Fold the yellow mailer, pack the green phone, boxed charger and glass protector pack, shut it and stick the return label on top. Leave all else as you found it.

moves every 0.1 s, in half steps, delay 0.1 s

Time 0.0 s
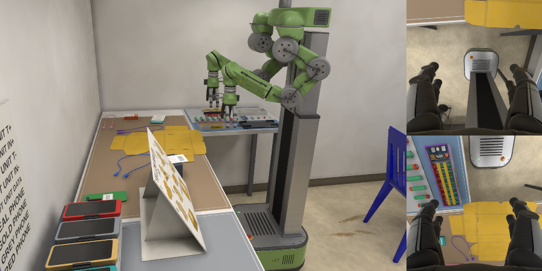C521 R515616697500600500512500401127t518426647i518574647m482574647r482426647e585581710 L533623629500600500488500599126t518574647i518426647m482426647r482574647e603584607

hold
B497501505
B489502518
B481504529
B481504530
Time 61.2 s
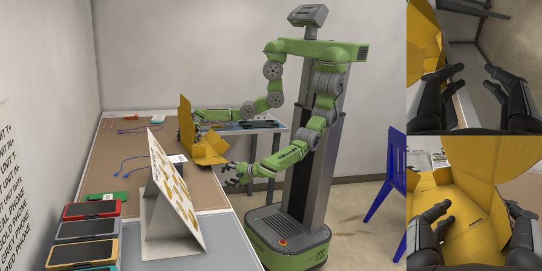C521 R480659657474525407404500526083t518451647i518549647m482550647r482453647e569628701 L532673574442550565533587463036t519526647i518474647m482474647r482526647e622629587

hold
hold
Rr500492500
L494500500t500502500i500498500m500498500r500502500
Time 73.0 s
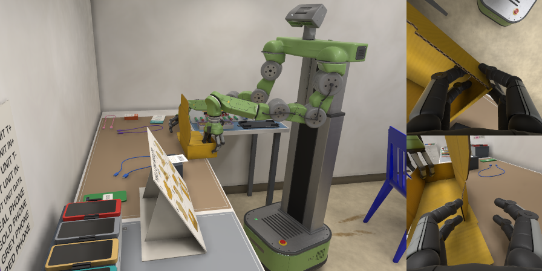C521 R465653680488533406401500512056t518474647i518545646m482546646r482470647e544614714 L514656612500600500580500440004t519514644i518494641m482488644r482513644e591601610

R479494510517490528500t500511500r500512500
R489496500514488534500r500512499
R496500496513486535500t500504498i500491500m500491500r500506498 Lt499482492i500523484
R497498494513486535500t500501500i500499500m500499500r500501500
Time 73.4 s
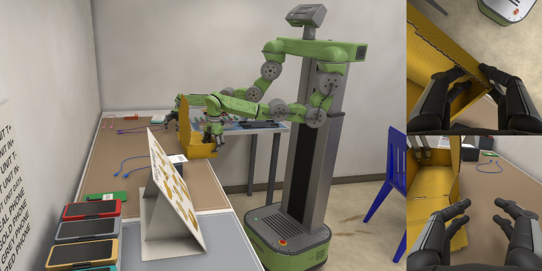C521 R460652684488542410402480504042t518488647i518545646m482546646r482484647e539611716 L514656612500600500580500440004t519514644i518494641m482488644r482513644e591601610

R497498494512486534500i500495500m500495500r500502500
R496498496512486534500i500492500m500492500
R494498497510486535500i500488500m500488500r500503500
R497498497510486535500i500488500m500488500
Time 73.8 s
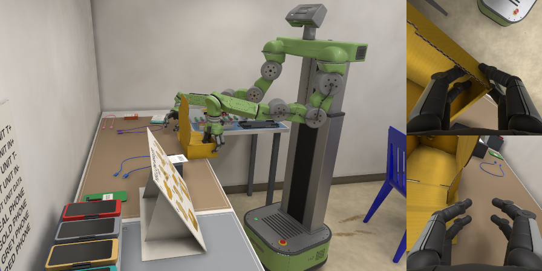C521 R458652683487546412409460493036t518489647i518541646m482541647r482487646e540613714 L514656612500600500580500440004t519514644i518494641m482488644r482513644e591601610

R497498497510486535500i500488500m500488500 Li501524483r501475488
R496498496512486534500i500488500m500488500
R496498496512486534500i500488500m500488500
R497498494512486534500i500488500m500488500
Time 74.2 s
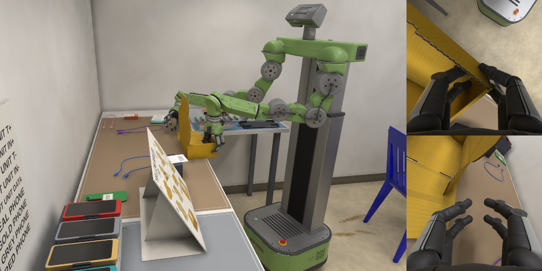C521 R457652683483550415424438479020t518489647i518524646m482525647r482489646e541616713 L514656612500600500580500441004t519514644i518494641m482488644r482513644e591601610

R499498496510486535500t500505498i500494498m500494498r500507498
R497498497510486535500t500514493i500483492m500483492r500520491 Lt499483492i501524482m501525487r501475488
R497498497512486534500t500499500i500498500m500497500r500499500
R496498496512486534500i500501503r500493503
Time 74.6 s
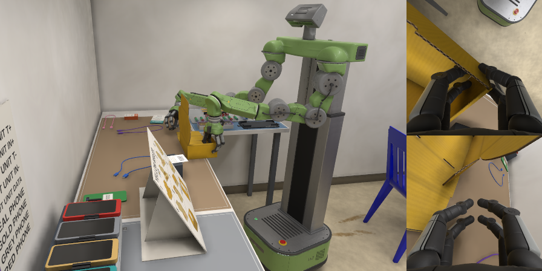C521 R456652682480552417442425468006t518492646i518514645m482514646r482492645e543618712 L514656612500600500580500441004t519514644i518494641m482488644r482513644e591601610

R496498496512486534500i500502504m500501503
R497498497510486535500i500500501 Li501525481m501525487r501475488
R497498497509486534500m500499500
R497500497510488530500
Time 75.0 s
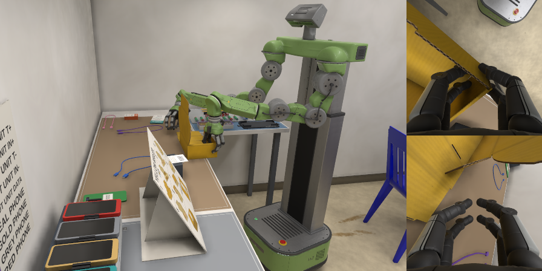C521 R454652682475553419468417455007t518489646i518512647m482512647r482490647e544621711 L514656612500600500580500441004t519514644i518494641m482488644r482513644e591601610

R499498499507492518500 Li501525481m501525487r501476489
R501498499
hold
hold
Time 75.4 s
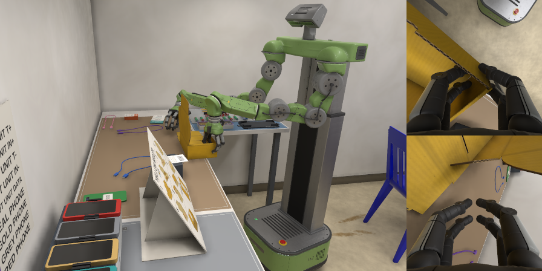C521 R453652682472553420483415449006t518489647i518511646m482511646r482490647e545622711 L514656612500600500580500441004t519514644i518494641m482488644r482513644e591601610

R514498477500502500500 L510504476i501526480m501525487r501476489
R524498456 L518504450500502500500
R531500443500504500500 L523504436
R528496443 L523502436501502499500
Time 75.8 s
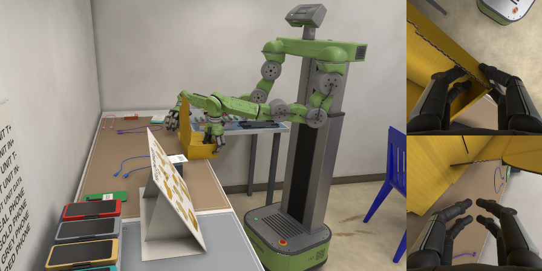C521 R455652678472553420482415450006t518489647i518511646m482511646r482490647e548624708 L515656608500600500580500440004t519514644i518495641m482488644r482513644e593602608

R529498445 L522502438501502499500
R524498450499502501500 L521504442500502500500i501526479m501525487r501476489
R517500469 L515504462500502500500i501526479m501525487r501476489
Li501526479m501525487r501476489
